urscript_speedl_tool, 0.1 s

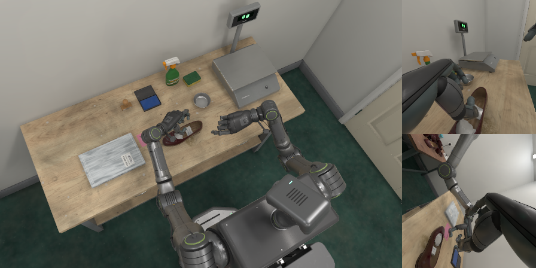R 228 1317 600, -63 74 22, -67 -38 -64, 49, tips 17 9 148, 18 101 149, 8 52 88, -12 48 78, -25 47 71. L 82 1462 679, 60 79 13, -26 34 -90, 24, tips 20 -26 128, 20 -85 130, 7 -51 88, -12 -48 79, -25 -46 71. Camera 1584, 10 91 39, 99 -10 0

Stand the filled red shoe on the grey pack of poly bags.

speedl(in_tool([0.000, 0.000, 0.000, 0.00, 0.00, 0.00]), a=5) # right
rq_move(145) # right
set_thumb([0.000, 0.000, 0.000]) # right
set_index([0.000, 0.000, 0.000]) # right
set_middle([0.000, 0.000, 0.000]) # right
set_ring([0.000, 0.000, 0.000]) # right
set_little([0.000, 0.000, 0.000]) # right
speedl(in_tool([-0.017, 0.011, -0.006, 0.39, 0.41, -0.82]), a=5) # left
rq_move(202) # left
set_thumb([0.000, 0.000, 0.000]) # left
set_index([0.000, 0.000, 0.000]) # left
set_middle([0.000, 0.000, 0.000]) # left
set_ring([0.000, 0.000, 0.000]) # left
set_little([0.000, 0.000, 0.000]) # left
